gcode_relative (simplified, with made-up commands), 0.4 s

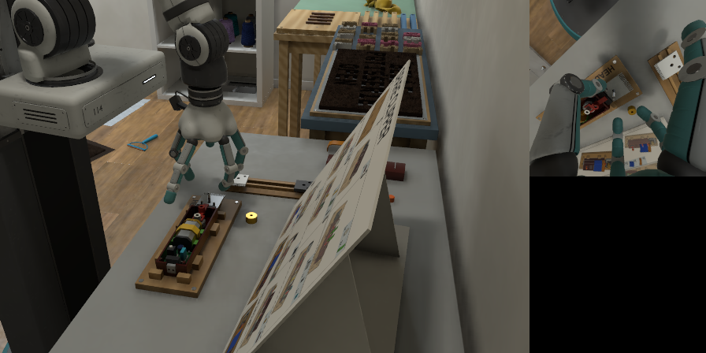R 384 -32 883, 0 0 -100, 99 13 0, 63, tips 0 -41 147, 110 -36 130, 24 33 147, -22 30 147, -112 -37 129. Base. Camera 770 -790 1364, -30 81 -50, 94 34 0

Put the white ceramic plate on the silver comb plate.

G91 G1 X0.6 Y2.2 Z-0.2 A-0.1 B0.0 C0.0 S62.8
M100 (base) -3.7 -16.7 0.0
